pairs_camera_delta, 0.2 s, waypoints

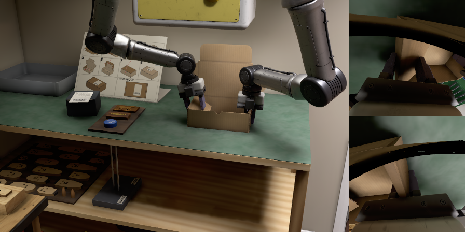R 287 11 1525, 1 92 39, 97 9 -23, 13. L 84 -38 1558, 23 92 33, 94 -12 -32, 47. Base. Camera 1468, -1 -92 -39

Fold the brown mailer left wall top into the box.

R: position x=+0 y=+10 z=+2 rotation rx=-0.5 ry=-0.3 rz=-0.3 grip=-1 | L: position x=-15 y=+20 z=+10 rotation rx=+2.8 ry=-5.1 rz=+11.7 grip=-1 | base forward=+0 left=+0 turn_left=+0.0
